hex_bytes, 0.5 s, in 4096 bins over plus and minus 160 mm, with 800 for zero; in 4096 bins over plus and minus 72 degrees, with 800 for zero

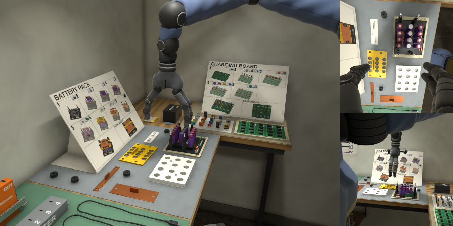R -5 366 922, 0 100 0, 95 0 -32, 137, tips 0 -81 177, 15 79 179, -15 79 178. Base. Camera 1320, 0 35 94, 100 -1 0

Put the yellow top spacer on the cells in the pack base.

7B975788E80080080053C80088D8028007038008006F9800800800800
